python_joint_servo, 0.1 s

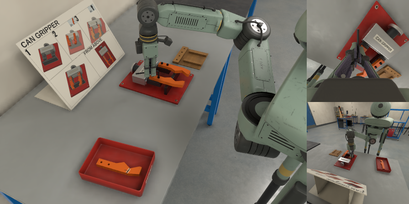R joints 65 107 -74 103 111 -102 -8, 682 -86 101, 0 0 -100, 77 -64 0, 3. Torso joints 589. Base. Camera 185 507 712, 44 -55 -71, -79 -62 -2
arm.servo_j([1.138, 1.872, -1.284, 1.792, 1.930, -1.772, -0.140])
arm.gripper.move(0.003)
torso.move(0.589)
base.move(0.000, 0.000, 0.000)

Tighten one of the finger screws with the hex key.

arm.servo_j([1.139, 1.888, -1.300, 1.779, 1.946, -1.762, -0.104])
arm.gripper.move(0.000)
